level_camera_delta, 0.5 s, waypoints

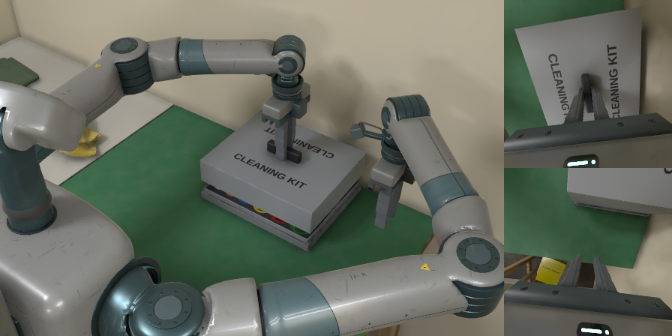R 280 906 913, 0 100 0, 58 -1 81, 29. L 79 913 1135, 0 100 0, 58 0 81, 18. Base. Camera 1048, 0 65 76, 100 0 0

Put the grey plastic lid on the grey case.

R500500500500500500500 L500520500500500500482 B499500500
